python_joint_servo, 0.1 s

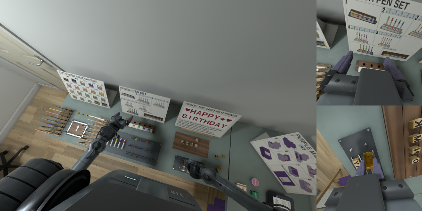R joints 0 55 -78 106 -15 -50 14, 101 -253 67, 0 0 -100, 99 -16 0, 23. L joints -46 22 -1 124 1 -36 21, 312 301 229, 67 0 -74, 0 -100 0, 94. Torso joints 780. Base. Camera 210 14 1005, 30 8 -95, 26 -97 0
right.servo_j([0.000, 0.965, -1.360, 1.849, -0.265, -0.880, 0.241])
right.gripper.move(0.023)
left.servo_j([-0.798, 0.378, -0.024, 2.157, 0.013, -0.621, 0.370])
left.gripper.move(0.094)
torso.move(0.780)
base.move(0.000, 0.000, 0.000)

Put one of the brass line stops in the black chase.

right.servo_j([0.038, 0.909, -1.390, 1.836, -0.292, -0.922, 0.138])
right.gripper.move(0.013)
left.servo_j([-0.798, 0.378, -0.024, 2.157, 0.012, -0.620, 0.371])
